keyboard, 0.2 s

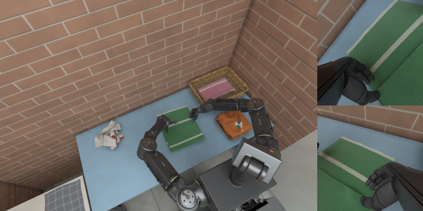R 170 1263 647, -31 79 -52, -45 36 82, 22, tips 13 22 104, 18 57 105, 3 57 105, -10 58 102, -23 59 92. L -35 1274 564, 10 92 -38, 23 -39 -89, 22, tips 13 -22 104, 18 -57 105, 3 -57 105, -11 -57 102, -23 -58 92. Base. Camera 1328, -6 85 52, 100 7 0

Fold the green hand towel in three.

R> a2 r3 w6 i2 l1 x1 L> a3 r4 w6 i1 j1
